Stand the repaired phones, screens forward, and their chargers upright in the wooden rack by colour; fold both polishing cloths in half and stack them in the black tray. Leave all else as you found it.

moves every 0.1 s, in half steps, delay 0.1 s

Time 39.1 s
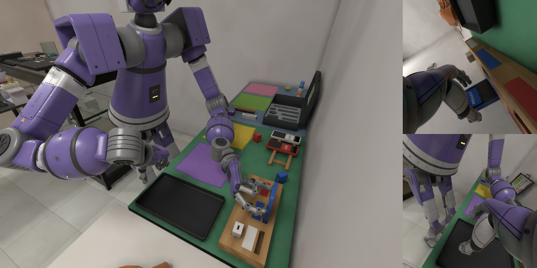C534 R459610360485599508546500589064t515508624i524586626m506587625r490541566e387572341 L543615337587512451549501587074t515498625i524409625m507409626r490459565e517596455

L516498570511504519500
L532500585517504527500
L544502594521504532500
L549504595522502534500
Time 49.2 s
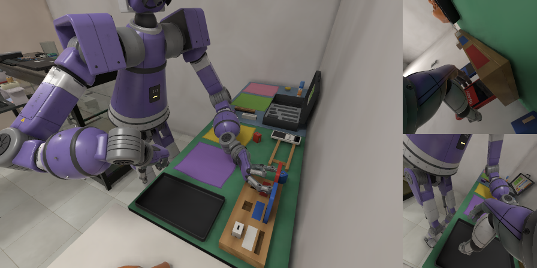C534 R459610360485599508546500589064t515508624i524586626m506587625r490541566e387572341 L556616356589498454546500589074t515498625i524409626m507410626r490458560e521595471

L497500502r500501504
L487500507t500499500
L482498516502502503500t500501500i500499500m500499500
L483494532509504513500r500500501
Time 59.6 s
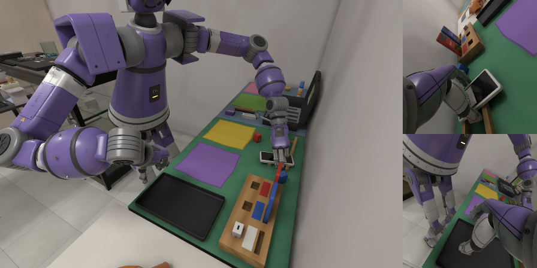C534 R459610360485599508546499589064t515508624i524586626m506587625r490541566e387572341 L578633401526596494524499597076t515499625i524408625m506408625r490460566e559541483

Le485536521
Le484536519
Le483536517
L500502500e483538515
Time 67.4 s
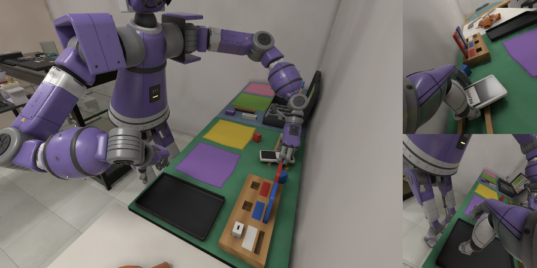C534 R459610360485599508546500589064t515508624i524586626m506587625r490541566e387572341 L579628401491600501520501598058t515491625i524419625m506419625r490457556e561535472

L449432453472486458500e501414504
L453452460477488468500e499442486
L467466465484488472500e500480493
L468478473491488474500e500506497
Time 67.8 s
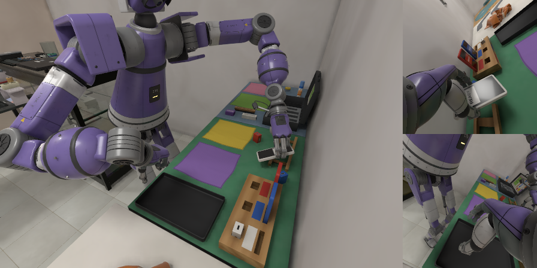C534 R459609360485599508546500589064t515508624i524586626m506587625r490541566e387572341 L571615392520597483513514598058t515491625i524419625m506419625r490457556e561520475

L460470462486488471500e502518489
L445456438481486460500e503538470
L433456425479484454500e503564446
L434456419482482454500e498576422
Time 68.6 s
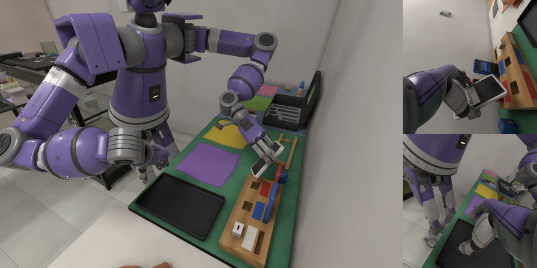C534 R459610360485599508546500589064t515508624i524586626m506587625r490541566e387572341 L551600366571566476504531595058t515491625i524419625m506419625r490457556e559537451

L446474401499494461500e438520370
L449478396503498463500e433528390
L455490394507506465500e435544421
L464496393514512468500e438538439
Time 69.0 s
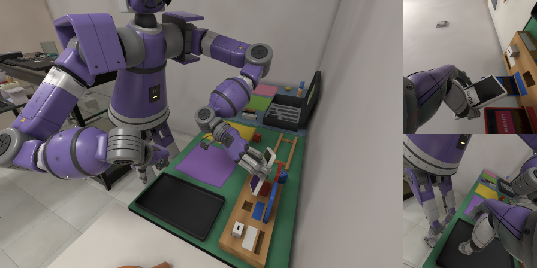C534 R459610360485598508546500589064t515508624i524586626m506587625r490541566e387573341 L540594345588543479508530595058t514491625i524419625m507418625r490457556e547543425

L476514399520522470500e448520449
L487530403524532472500e463518465
L497546421524538475500e474520482
L504554448518536480500e487528499
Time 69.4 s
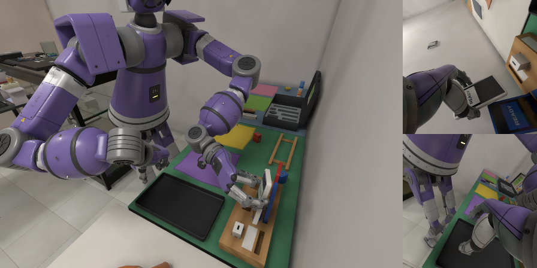C534 R459610360485599508546500589064t515508624i524586626m506587625r490541566e387573341 L534596323592527471526513596058t514491625i524419625m507418625r490457556e536549414

L507552473510528483500e493532510
L507546490503518488500t504462492m499519495e495536514
L505528496501512492500e497526512
Le500514507
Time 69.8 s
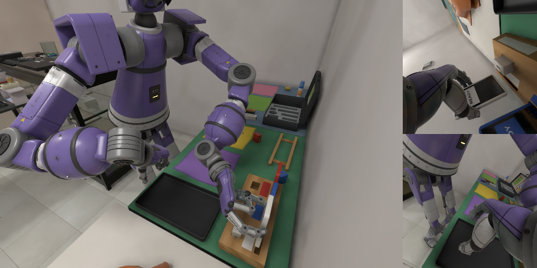C534 R459610360485599508546500589064t515508624i524586626m506587625r490541566e387572341 L535605315588518456544501590058t514491625i524419625m507418625r490457556e533555414

hold
L501502502500500500500
hold
L500502500
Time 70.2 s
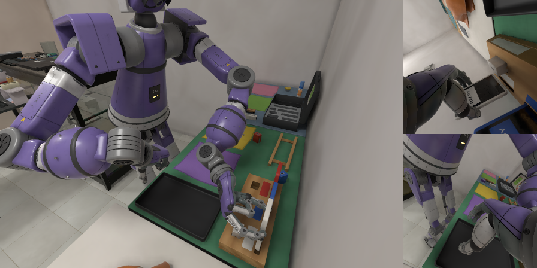C534 R459610360485599508546500589064t515508624i524586626m506587625r490541566e387572341 L535607315587517454547500588058t516491625i524419625m506419625r490457556e533557415

L500506500499500498500
L499510498500500497500
L499512498
L499512498
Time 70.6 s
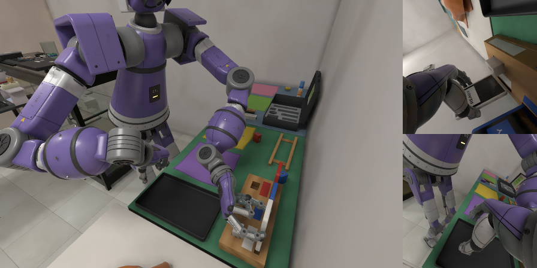C534 R459610360485599508546500589064t515508624i524586626m506587625r490541566e387572341 L535608315588516454546499589058t516491625i524419625m506419625r490457556e532558415

L500512500
L501512502
L501512502t501462492
L500512500
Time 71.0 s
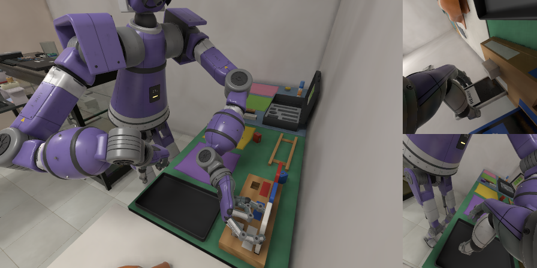C534 R459610360485599508546500589064t515508624i524586626m506587625r490541566e387572341 L535611315588516454546499589058t516491625i524419625m506419625r490457556e531560415

L500510500
L500512500
L500512500
L500512500e494516505
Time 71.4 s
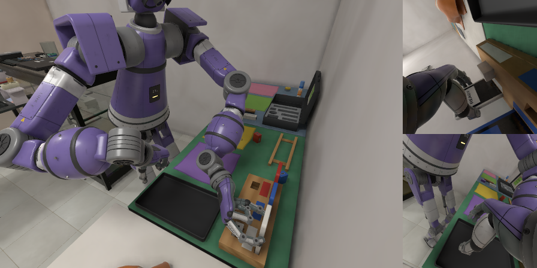C534 R459610360485599508546500589064t515508624i524586626m506587625r490541566e387572341 L535613315588516454546499589058t515491625i524419625m506419625r490457556e530561415

L500510500e496518508
L501508502
hold
hold
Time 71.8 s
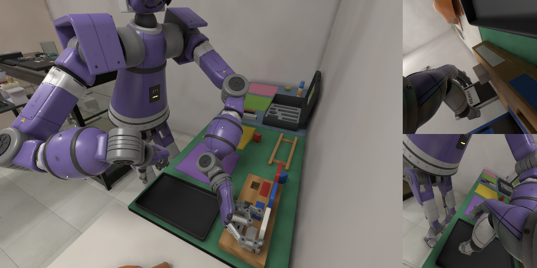C534 R459610360485599508546500589064t515508624i524586626m506587625r490541566e387573341 L535616315588516454546499589058t515491625i524419625m506419625r490457556e529564416

hold
Lt501480498i500510499m500510498
Lt501500500i500501500m500501500
Lt500501500i500499500m500499500
Lt500501500i500499500m500499500
L500502500t500501500i500498500m500498500
Lt500502500i500498500m500498500
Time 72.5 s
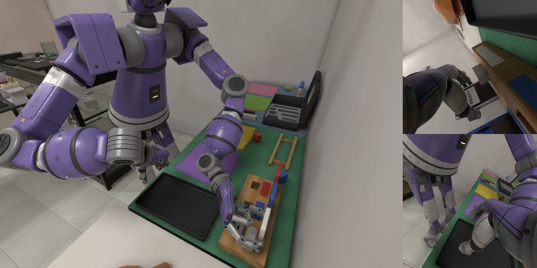C534 R459610360485599508546500589064t515508624i524586626m506587625r490541566e387572341 L535616315588516454546499589062t515494625i524416625m506417625r490457556e529564416

Lt500506500i500492500m500492500r500501504
Lt500504500m500493500r500502506
Lt500502500i500496500m500496500r500502507
Lr500501505
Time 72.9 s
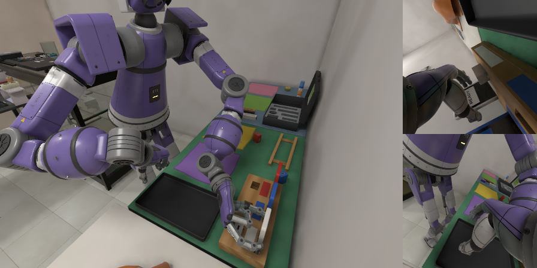C534 R459610360485599508546500589064t515508624i524586626m506587625r490541566e387572341 L535616315588516454546499589074t515498625i524409625m506410626r490458560e528565416

L494498502t500499500r500500504
L486494508r500500502
L479488515499498506500t500495500i500505500m500505500
L473478524496496515500t500490500i500511500m500511500r500500501
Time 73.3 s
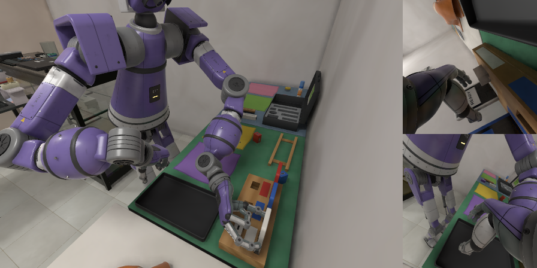C534 R459610360485599508546500589064t515508624i524586626m506587625r490541566e387572341 L533616316587516454547499588074t515498625i524409625m506409625r490459565e529565416

L481464538496492528500t500489500i500512500m500512500
L500448554495488541500t500490500i500510500m500510500
L525438568495484551500t500497500e573468563
L543442573496484550500t500498500e573462573
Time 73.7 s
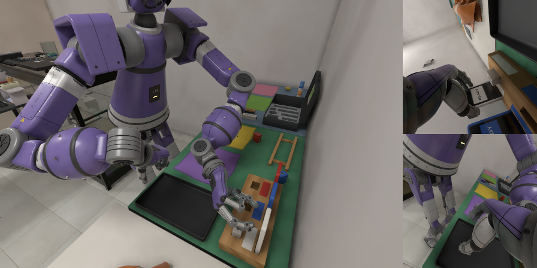C534 R459610360485599508546499589064t515508624i524586626m506587625r490541566e387572341 L530609324585531458541510591050t515487625i524422626m506422626r490459566e537562422

L557446575496482550500t500497500e568462584
L564456575498482548500t500501500i500501500e560464590
L572466576501482549500t500495499i499504499m500503499r500500499e554464594
L577476575501482549500t500498500i500501500m500501500r500501500e546464598
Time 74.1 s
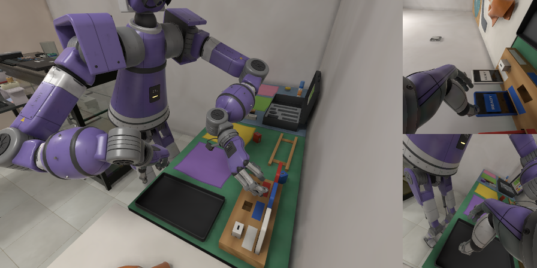C534 R459610360485599508546499589064t515508624i524586626m506587625r490541566e387572341 L540599339574559466524524594045t515484625i524424626m506424626r490459566e551555439

L578486577501482549500i500499500e536464600
L577498575501482546500m500499500e526466597
L578512574502482548500i500499500m500499500
L576528571502482548500
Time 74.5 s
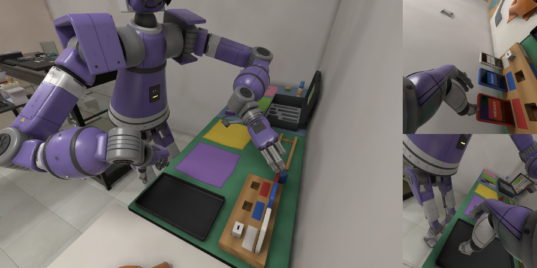C534 R459609360485599508546500589064t515508624i524586626m506587625r490541566e387572341 L555596356553581475503528596042t515482625i524425625m506425625r490460566e558547459

L573538566504480546500r500499500
L563554560506480545500
L556562551505480541500
L544566540506482535500e500498510
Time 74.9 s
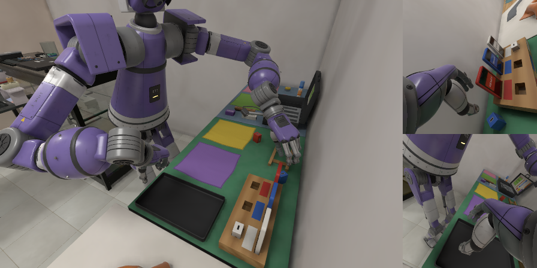C534 R459610360485599508546499589064t515508624i524586626m506587625r490541566e387572341 L568605370526595483481522596042t515482625i524425625m506425625r490460566e559544473

L528558524504486526500e500500497
L517548513504488519500
L508532504504492512500
L503514500
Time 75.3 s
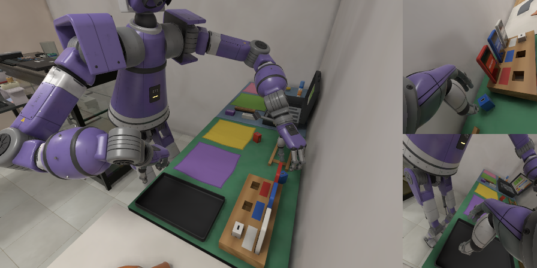C534 R459610360485599508546500589064t515508624i524586626m506587625r490541566e387572341 L574617376507599488466514593042t515482625i524425625m506425625r490459566e559545474

hold
hold
hold
L492510496500498500500
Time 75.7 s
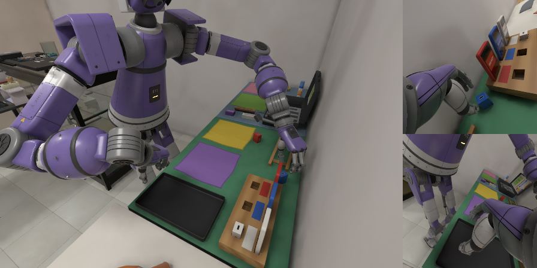C534 R459610360485599508546500589064t515508624i524586626m506587625r490541566e387572341 L575619376505599489465512593042t515482625i524425625m506425625r490459566e559545473

L484522492
L481528491
L487526492500498500500
L494526495
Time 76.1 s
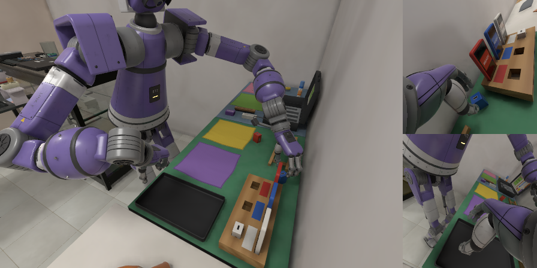C534 R459610360485599508546500589064t515508624i524586626m506587625r490541566e387572341 L572623375505599489464512592042t515482625i524425625m506425625r490459566e558548472

L499522498
L500516500
L500514500
L500510500
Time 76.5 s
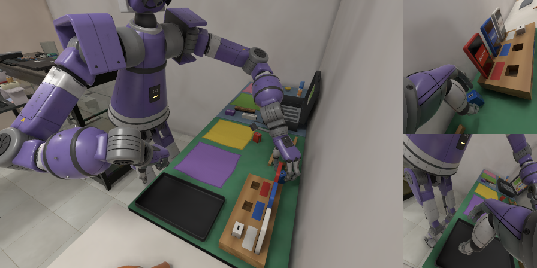C534 R459610360485599508546500589064t515508624i524586626m506587625r490541566e387572341 L571628374505599489463512592042t515482625i524425625m506425625r490459566e558551471

hold
hold
Lt500496500i500503500m500503500
Lt500494500i500505500m500505500
Li500505500m500505500
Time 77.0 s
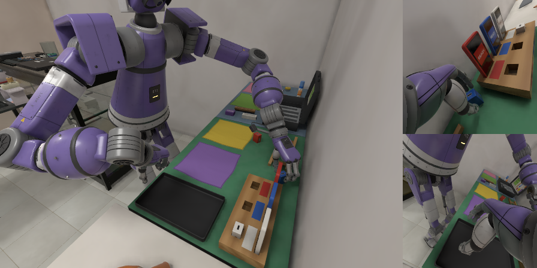C534 R459610360485599508546500589064t515508624i524586626m506587625r490541566e387572341 L571629374505599489463512592039t515480625i524426625m506426625r490459566e557552470

Lt500495500i500505500m500505500
Lt500495500i500505500m500505500
Lt500495500i500505500m500505500
Lt500495500i500505500m500505500
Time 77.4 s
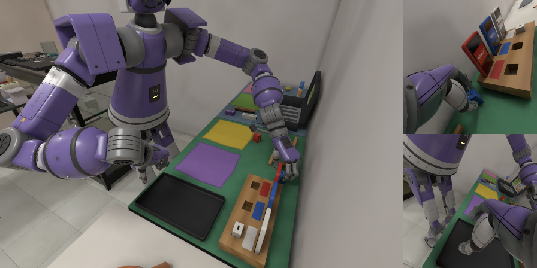C534 R459610360485599508546500589064t515508624i524586626m506587625r490541566e387572341 L571629374505599489463512592026t515474625i524433625m506433625r490459566e557552470

Lt500495500i500505500m500505500
L500498500t500499500i500501500m500501500
L500492500t500489497i499505499m500505498r500500499
L498486501497498500500t502478492i498509497m499509496r500500497
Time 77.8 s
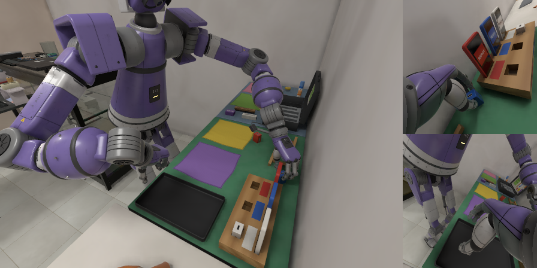C534 R459610360485599508546500589064t515508624i524586626m506587625r490541566e387572341 L571628374505599489463512592022t515472625i524436626m506436626r490459566e557552470

L489472505490490497500t503471488i498513495m499513494
L475464510484480495500i498514495r500500497
L452456512477474492500t502472489i498516495m500515494r500500497
L432456505475470493500e477542534
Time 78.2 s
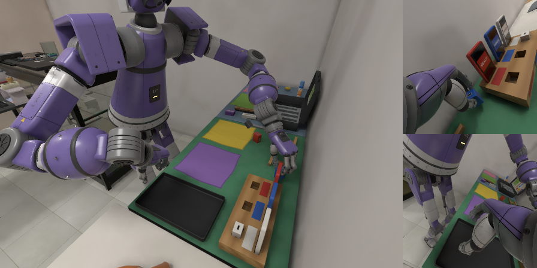C534 R459610360485599508546499589064t515508624i524586626m506587625r490541566e387572341 L568622375509598481455521587018t516469624i523436625m506436625r490459563e556554476

L417460484478468496500i498515495r500500497e478548496
L409468460480468500500e475560459
L411480441483470500500t503472489r500499497e469566426
L418488428487470502500e462566404
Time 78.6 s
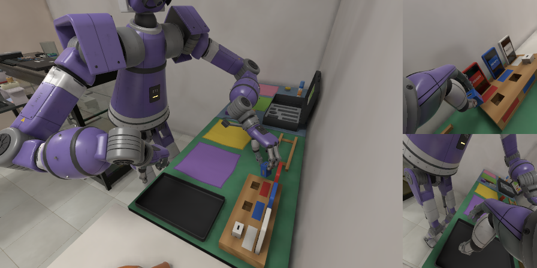C534 R459610360485599508546500589064t515508624i524586626m506587625r490541566e387572341 L551614370516594469438534570018t515470624i523437625m507436625r490459559e551564476

L430492420490472503500e454558392
L439500419491472504500r500499498e447550393
L449502426492472506500e446540401
L464506440494474505500e449528416
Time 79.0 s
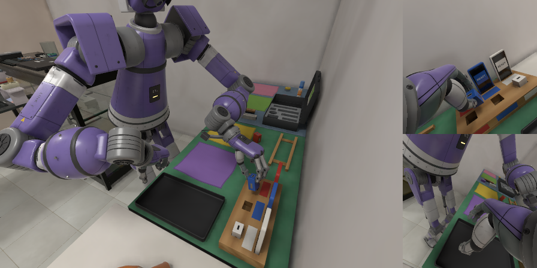C534 R459610360485599508546500589064t515508624i524586626m506587625r490541566e387572341 L537613354521592466424537553018t515470624i523437625m507436625r490458557e542577456

L477508458495476504500
L487508472496476505500
L492506486498484504500
L496502495498494501500
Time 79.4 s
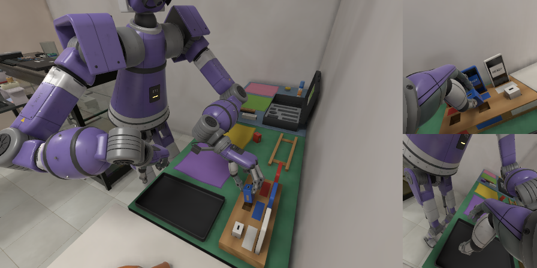C534 R459610360485599508546500589064t515508624i524586626m506587625r490541566e387572341 L533614346523591467414535537018t515470624i523437625m507436625r490458556e533581441

L500500500
hold
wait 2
L499502498
L498506497
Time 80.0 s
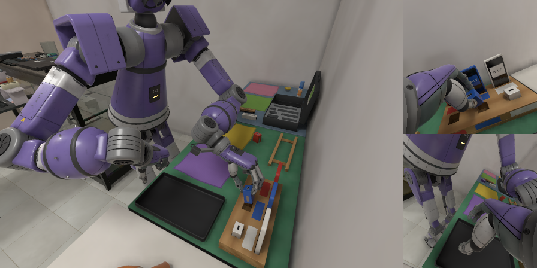C534 R459610360485599508546500589064t515508624i524586626m506587625r490541566e387572341 L533615346524591467414536536018t515470624i523437625m507436625r490458556e531582440

L496510495
L498510494
L499510496
L498510497501498502500
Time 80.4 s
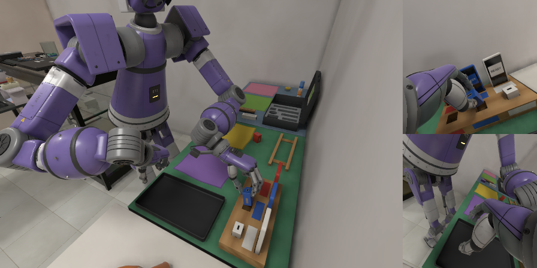C534 R459610360485599508546500589064t515508624i524586626m506587625r490541566e387572341 L533616345524591467414536537018t515470624i523437625m507436625r490458556e530582440

L498512497
L499510498
L500510503
L497508507
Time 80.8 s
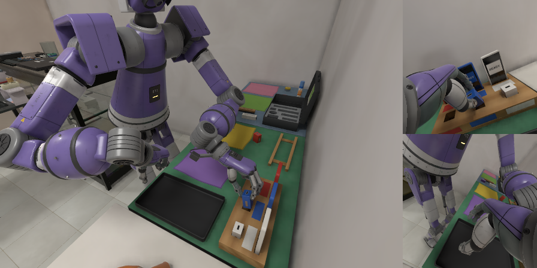C534 R459610360485599508546500589064t515508624i524586626m506587625r490541566e387572341 L532618344523592467413535536018t515470624i523437625m507436625r490458556e529583439

L499506506503502500500
L500504500510502503500
L501502494515502507500
L501502492519502509500
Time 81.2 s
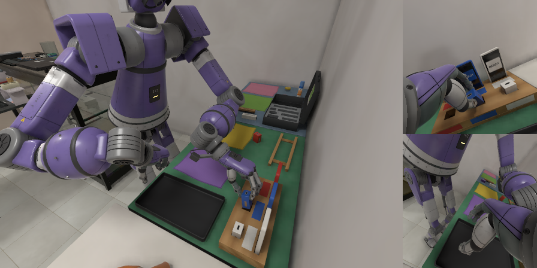C534 R459610360485599508546500589064t515508624i524586626m506587625r490541566e387572341 L532620345523592468414534537018t515470624i523437625m507436625r490458556e529583439

L504504492519502509500
L503504490520502508500e502482472
L503506490520502508500e500480470
L505506489521500509500
